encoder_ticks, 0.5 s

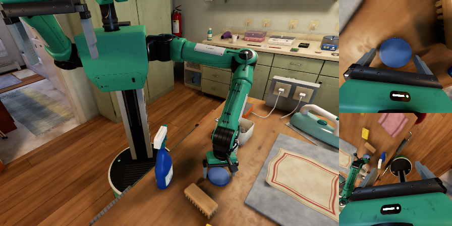R joints 134 -9 -133 35 -28 103 -146, 668 20 601, 0 0 -100, 0 -100 0, 110. L joints 82 61 -111 93 83 -62 31, 566 424 23, 1 0 -100, -7 -100 0, 110. Torso joints 684. Camera 1055 203 699, -83 4 -56, 9 99 -6
3574,1947,536,2449,1731,3225,386,110,2979,2738,788,3104,2996,1341,2397,110,684

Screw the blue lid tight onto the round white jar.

3573,1947,536,2448,1731,3225,386,110,2972,2735,788,3100,2993,1348,2398,110,684
